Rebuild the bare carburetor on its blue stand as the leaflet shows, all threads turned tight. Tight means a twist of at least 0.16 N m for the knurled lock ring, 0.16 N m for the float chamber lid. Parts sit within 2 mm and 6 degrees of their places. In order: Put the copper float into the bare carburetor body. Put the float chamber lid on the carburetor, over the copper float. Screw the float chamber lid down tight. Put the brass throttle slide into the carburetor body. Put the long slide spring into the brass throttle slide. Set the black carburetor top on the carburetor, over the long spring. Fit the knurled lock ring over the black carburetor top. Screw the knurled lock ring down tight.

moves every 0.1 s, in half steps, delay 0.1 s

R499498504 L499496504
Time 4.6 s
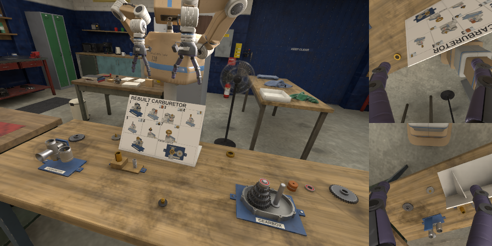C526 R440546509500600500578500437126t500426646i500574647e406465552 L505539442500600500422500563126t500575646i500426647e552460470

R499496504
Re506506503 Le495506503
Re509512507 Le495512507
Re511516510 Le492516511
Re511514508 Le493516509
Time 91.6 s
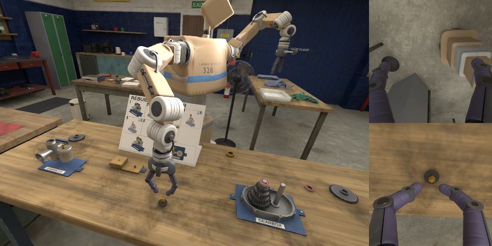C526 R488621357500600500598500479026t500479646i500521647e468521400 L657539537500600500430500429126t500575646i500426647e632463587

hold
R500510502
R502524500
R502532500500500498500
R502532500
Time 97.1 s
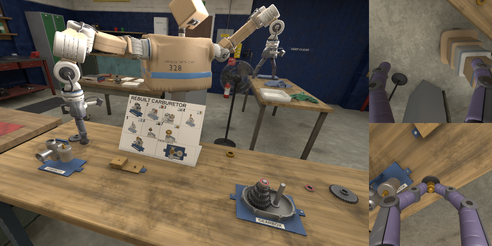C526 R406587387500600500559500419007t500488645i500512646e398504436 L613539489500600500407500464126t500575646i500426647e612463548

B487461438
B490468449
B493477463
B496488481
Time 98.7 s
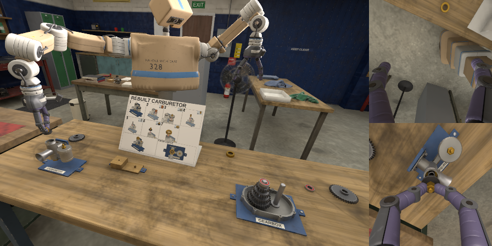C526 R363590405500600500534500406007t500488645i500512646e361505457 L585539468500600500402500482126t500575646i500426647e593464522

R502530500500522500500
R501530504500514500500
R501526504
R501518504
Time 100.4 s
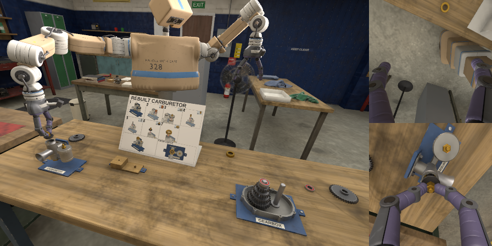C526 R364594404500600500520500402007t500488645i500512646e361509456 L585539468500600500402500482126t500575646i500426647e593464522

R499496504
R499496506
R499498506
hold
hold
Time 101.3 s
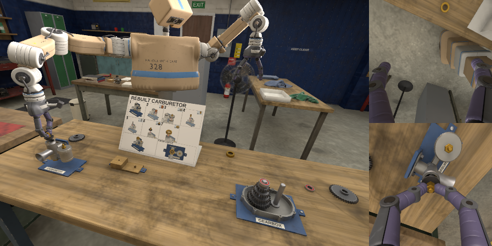C526 R363596404500600500523500403007t500488645i500512646e361509456 L585539468500600500402500482126t500575646i500426647e593464522

R502518502
R502508502
hold
hold
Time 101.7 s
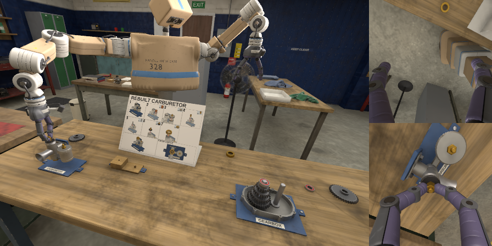C526 R363600404500600500526500403007t500488645i500512646e362511455 L585539468500600500402500482126t500575646i500426647e593464522

Rt500506498i500491497
Rt500499500i500499500
Rt500498500i500502500
Rt500496500i500504500
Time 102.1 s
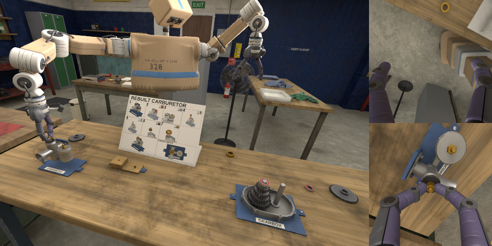C526 R363600404500600500526500403010t500487646i500513647e362511455 L585539468500600500402500482126t500575646i500426647e593464522

Rt500493500i500508500
Rt500493500
hold
Ri500502500
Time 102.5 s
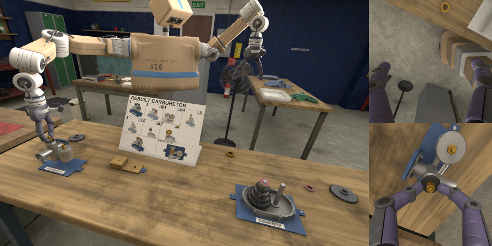C526 R363600404500600500526500403024t500479646i500520647e362511455 L585539468500600500402500482126t500575646i500426647e593464522

R501488504
R501468504
R511452506
R529444511e504468501
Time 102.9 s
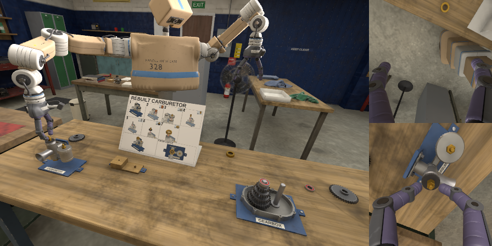C526 R363596404500600500526500403026t500478646i500521647e361510456 L585539468500600500402500482126t500575646i500426647e593464522

R552454516e503460505
R579468525e508470499
R595484529e513476496
R597494529
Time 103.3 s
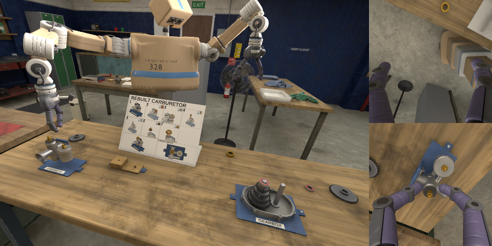C526 R376588408500600500526500403026t500478646i500521647e361503457 L585539468500600500402500482126t500575646i500426647e593464522

R596502531
R596506531
R591504529
R579502525e540488478
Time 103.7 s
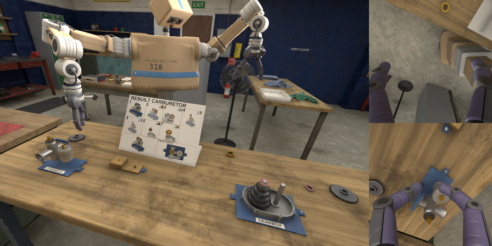C526 R397589414499600500526500403026t500478646i500521647e365502454 L585539468500600500402500482126t500575646i500426647e593464522

R568500521e542480480
R552496518
R534496514
hold
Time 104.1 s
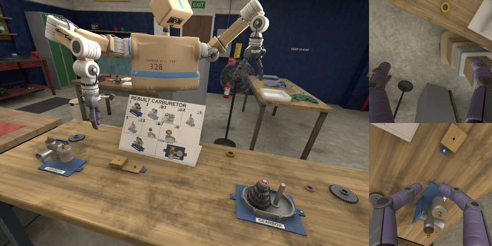C526 R410589418499600500526500403026t500478646i500521647e372499450 L585539468500600500402500482126t500575646i500426647e593464522

R502498502
hold
hold
hold
hold
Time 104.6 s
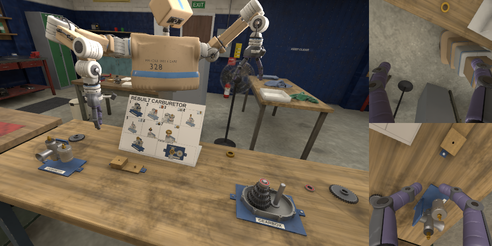C526 R412589418500600500526500403026t500478646i500521647e373499450 L585539468500600500402500482126t500575646i500426647e593464522

R498498502
hold
R498498502
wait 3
L501498504500496500500
L507498509500488502500
L516498515497478506500
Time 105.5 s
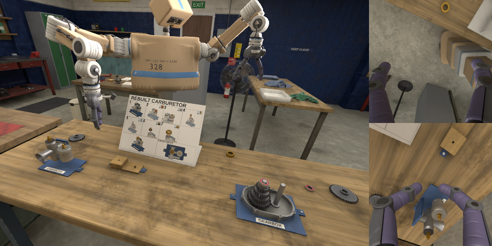C526 R411589418500600500526500403026t500478646i500521647e373499450 L585539468500600500402500481126t500575646i500426647e593464522

L525500522496466512500e518512527
L530502527497454516500e523514536
L533508534499444520500e528524541
L533516538500436524500e535536548
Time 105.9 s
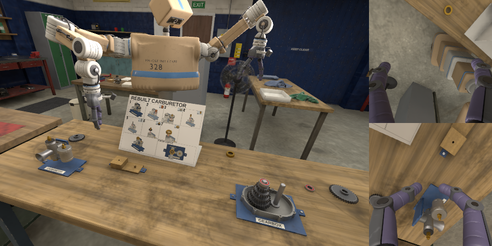C526 R411589418500600500526500403026t500478646i500521647e373499450 L590540471492600497410492458126t500575646i500426647e598466529

L528524541503428531500e538548553
L518532541508424538500e541558551
L506544539513420547500e541572549
L489554531520420552500e540586543
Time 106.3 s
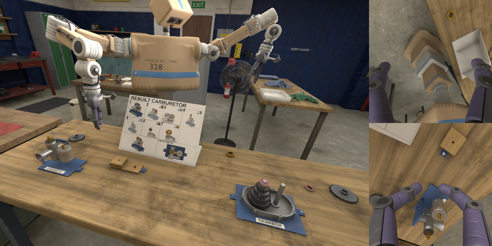C526 R411589418500600500526500403026t500478646i500521647e373499450 L595545479472595490447476419126t500575646i500426647e606477541

L470560522529424559500e536596528
L452564511537432563500e532602513
L452564496539442551500e525596498
L462568484539448537500e518588487
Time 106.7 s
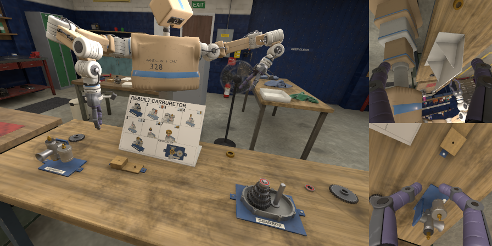C526 R412589418500600500526500403026t500478646i500521647e373499450 L590558483441579483509486401126t500575646i500426647e614498548

L469570477537454524500e512578478
L464570470540458518500
L455568463543464513500e504566448
L450566460543470509500e498554437
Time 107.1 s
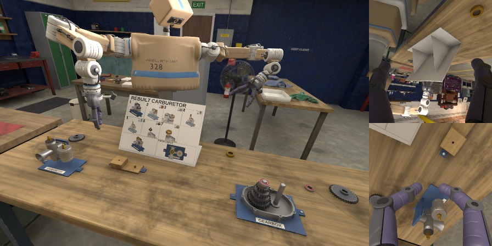C526 R411589418500600500526500403026t500478646i500521647e373499450 L582573477430569481543519412126t500575646i500426647e617515544

L446556455542474503500e493540428
L450550458541476494500e490524425
L456544459541476486500e489510415
L466536460538478480500e483494416
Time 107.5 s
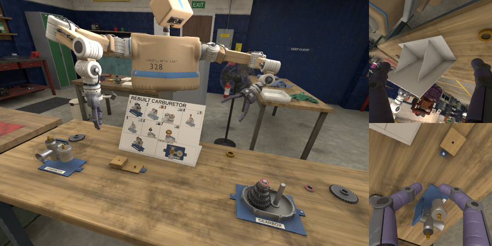C526 R411589417500600500526500403026t500478646i500521647e373499450 L571586468431572490558546432126t500575646i500426647e616524529

L477530464532478475500e483484418
L489520468527480470500e480470422
L501512470524480465500e475458425
L517504470520480465500e474452431
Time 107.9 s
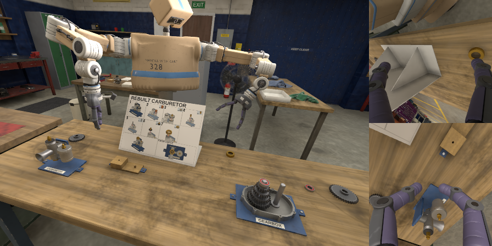C526 R411589418500600500526500403026t500478646i500521647e373499450 L567594460446584500575548455126t500575646i500426647e613521513

L529496472514480462500e473448441
L539488474510478463500e473448453
L547482473506478462500e468446457
L550478478504480464500e473450467
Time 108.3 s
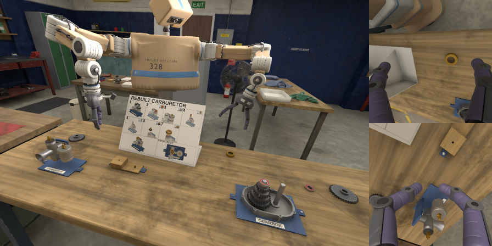C526 R411589417500600500526500403026t500478646i500521647e373499450 L573594453469595504591530473126t500575646i500426647e607510501

L548474479499480469500e474456474
L543474483498482473500e477460480
L536478488498486477500e478468482
L528480492499490484500e484476487
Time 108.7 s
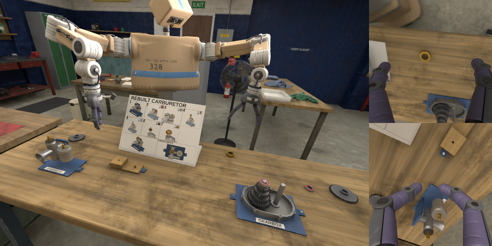C526 R411589418500600500526500403026t500478646i500521647e373499450 L584590448491600501599509488126t500575646i500426647e602500496

L517486497500494490500e487484490
Le493494493
L500496502
hold
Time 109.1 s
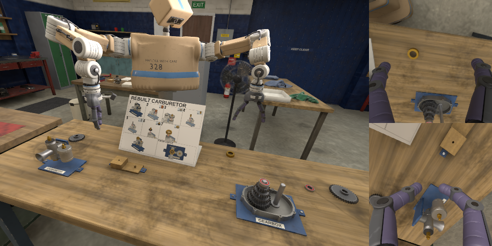C526 R411589418500600500526500403026t500478646i500521647e373499450 L589587446500600500600500493126t500575646i500426647e600496495

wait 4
L497494506
hold
hold
hold
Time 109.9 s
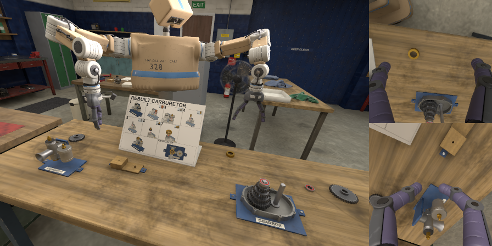C526 R411589418500600500526500403026t500478646i500521647e373499450 L589587447500600501600500493126t500575646i500426647e600496495

L488514496t500488500i500512500
L476530488498500500500
L463542480t500489500i500511500
L453550474t500493499i500510499
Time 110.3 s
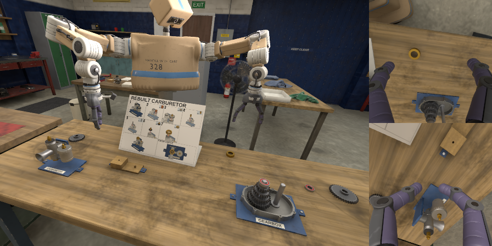C526 R411589418500600500526500403026t500478646i500521647e373499450 L587590445500600500600500493113t500565647i500435647e599498493

L448558470t500494500i500511500e467548452
L444568467t500495500i500511500e459556449
L451574474t500494500i500512500e459560455
L463576480t500493500i500512500e462558462
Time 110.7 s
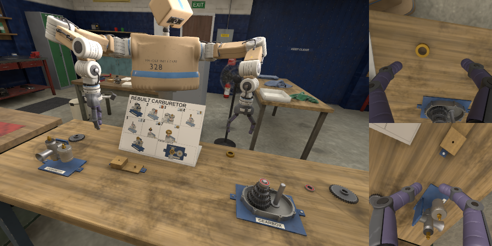C526 R411589417500600500526500403026t500478646i500521647e373499450 L576603439500600500600500493093t500557646i500447647e592507483

L479568491t500492500i500512500e470546473
L492558497t500492500i500510500e478542484
L498544502t500492500i500505500e485532492
L500530502t500492500i500504500e489526494
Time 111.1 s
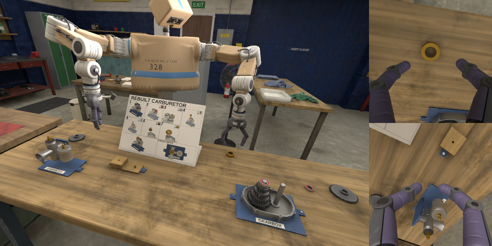C526 R411589418500600500526500403026t500478646i500521647e373499450 L571619435500600500600500493071t500548646i500461647e586517478

L500514502t500492500e492514497
Lt500501500i500503500
Lt500493499i500515497
Lt500496500i500501500
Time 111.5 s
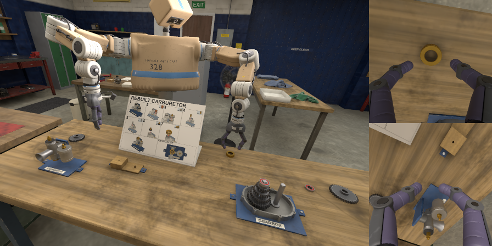C526 R411589418500600500526500403026t500478646i500521647e373499450 L570623435500600500600500493059t500540646i500464647e585520477

Lt500489499i500511498
Lt500499500i500493501
hold
L502496502
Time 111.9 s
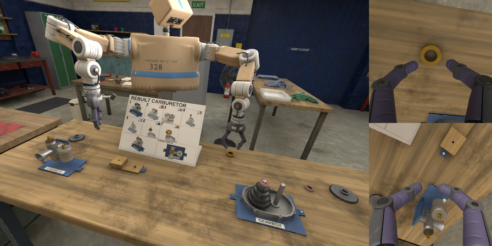C526 R411589417500600500526500403026t500478646i500521647e373499450 L570623435500600500600500493044t500533646i500472646e585520477

hold
hold
hold
L499512504
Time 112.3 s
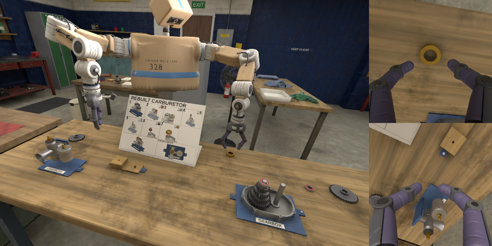C526 R411589418500600500526500403026t500478646i500521647e373499450 L571623435500600500600500493054t500536646i500465646e585520477

L499526504
L500534502
L500536502
L499528504
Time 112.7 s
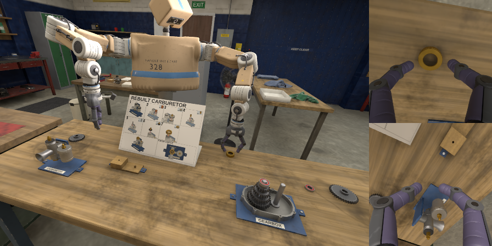C526 R411589417500600500526500403026t500478646i500521647e373499450 L571629435500600500600500493054t500536646i500465646e584524477

L499518504
L499510504
hold
hold
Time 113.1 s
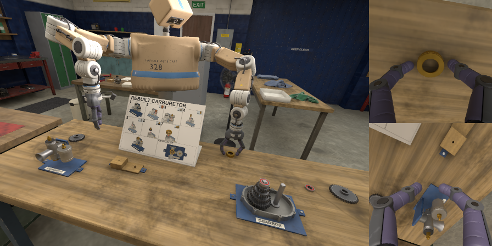C526 R411589418500600500526500403026t500478646i500521647e373499450 L571633435500600500600500493054t500536646i500465646e582528476

hold
R506480513500490500500 Lt500495500i500505500
R512462524500480500500
R520448538500468500500e505462509
R529440549500458500500e510446514 Lt500495500i500505500
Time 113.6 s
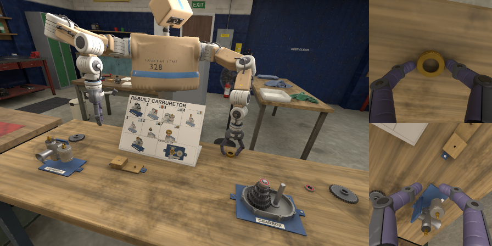C526 R413584421500600500536500407026t500478646i500521647e373497451 L571633435500600500600500493046t500532646i500469646e582528476

R537438561500448500500e514446514 Li500505500
R542438569502440500500e518444517 Lt500495500i500505500
R542446569502444500500e522446518 Lt500498499i500504499
R537454563502452500500e520456515 L500494502t500492498i500513497
